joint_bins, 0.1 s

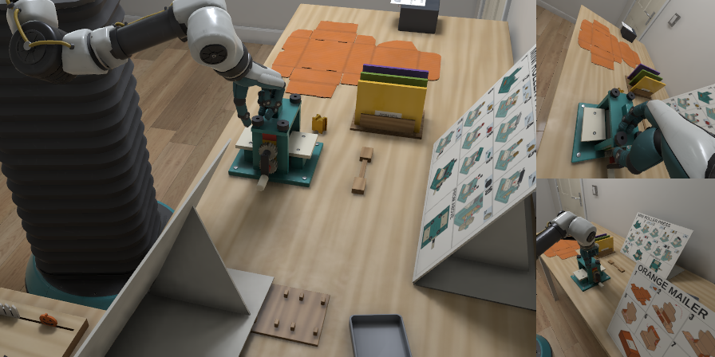R joints 21 41 89 65 -82 -41, 492 -399 139, 0 0 -100, 73 68 0, 29, tips 16 25 124, 25 69 125, 7 69 125, -10 40 58, -22 40 53. Torso joints 428. Base. Camera 521 -1348 720, -1 79 -61, 100 0 -1

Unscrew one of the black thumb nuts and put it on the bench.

119 124 141 101 136 170 86 128 128 128 129 126 128 127 126 128 128 128 128 128 128 128 128 128 128 128
